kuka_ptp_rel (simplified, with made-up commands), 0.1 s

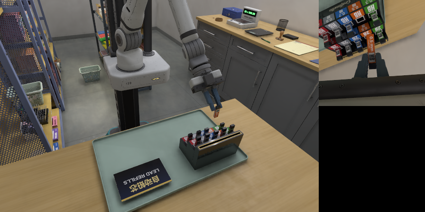R joints -20 23 122 36 -16 -7, 631 169 1041, 73 10 -67, 10 96 25, 15. Torso joints 552. Base. Camera 1066 -228 1460, -73 30 -61, 36 93 2

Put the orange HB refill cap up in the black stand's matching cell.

PTP_REL {A1 -0.50, A2 2.14, A3 -0.21, A4 0.06, A5 -2.17, A6 -3.34}
GRIP(11.9)
